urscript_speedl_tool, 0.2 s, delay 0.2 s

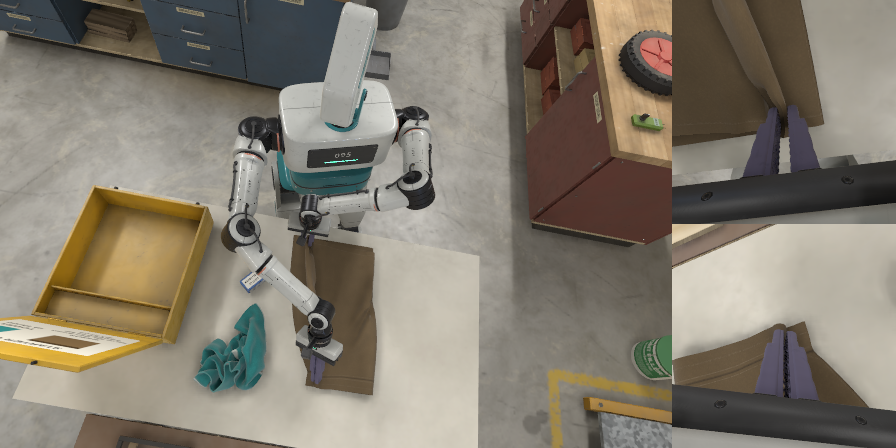R 84 1297 89, 1 84 -55, -82 32 47, 3. L 44 1300 525, 0 100 0, -99 0 15, 11. Base. Camera 1330, 10 90 41, 99 -11 0

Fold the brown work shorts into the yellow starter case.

speedl(in_tool([0.000, 0.000, 0.000, 0.00, 0.00, 0.00]), a=5) # right
rq_move(253) # right
speedl(in_tool([0.000, 0.000, 0.000, 0.00, 0.00, 0.00]), a=5) # left
rq_move(244) # left
set_base([0.000, 0.000, 0.00])
